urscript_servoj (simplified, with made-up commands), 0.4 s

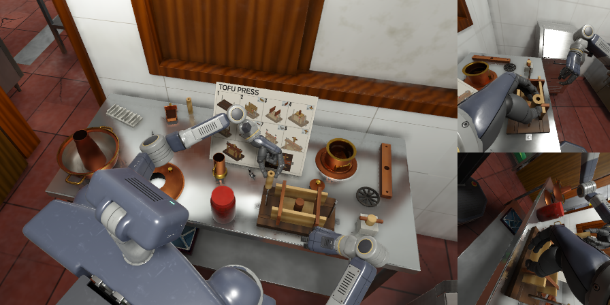R joints 76 56 -61 89 99 -103 -106, 426 -318 114, 38 17 -91, -33 94 4, 21, tips 15 29 124, 24 65 126, 7 65 125, -10 41 65, -21 39 59. L joints 10 80 -62 53 111 -78 -4, 524 -87 234, -57 -37 -73, -55 84 0, 17, tips 15 -31 124, 23 -64 125, 6 -63 125, -10 -42 56, -22 -42 51. Torso joints 623. Base. Camera -87 -319 1179, 51 34 -79, 53 -85 -2
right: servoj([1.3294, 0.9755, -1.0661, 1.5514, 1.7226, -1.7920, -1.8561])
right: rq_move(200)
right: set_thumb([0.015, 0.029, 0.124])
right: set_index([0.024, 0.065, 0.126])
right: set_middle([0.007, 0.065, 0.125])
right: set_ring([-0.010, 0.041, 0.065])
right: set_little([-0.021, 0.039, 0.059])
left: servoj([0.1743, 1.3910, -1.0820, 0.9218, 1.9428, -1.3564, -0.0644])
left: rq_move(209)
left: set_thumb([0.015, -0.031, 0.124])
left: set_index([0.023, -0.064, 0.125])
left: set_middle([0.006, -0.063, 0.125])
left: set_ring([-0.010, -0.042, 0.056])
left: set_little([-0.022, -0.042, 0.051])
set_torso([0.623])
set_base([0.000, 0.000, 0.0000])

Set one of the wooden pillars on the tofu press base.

right: rq_move(199)
right: set_middle([0.007, 0.064, 0.125])
left: servoj([0.1786, 1.3491, -1.0583, 0.9038, 1.9679, -1.3548, -0.0990])
left: rq_move(248)
left: set_thumb([0.016, -0.041, 0.122])
left: set_index([0.023, -0.059, 0.124])
left: set_middle([0.006, -0.058, 0.123])
left: set_little([-0.021, -0.041, 0.052])
set_base([0.000, 0.000, 0.0001])
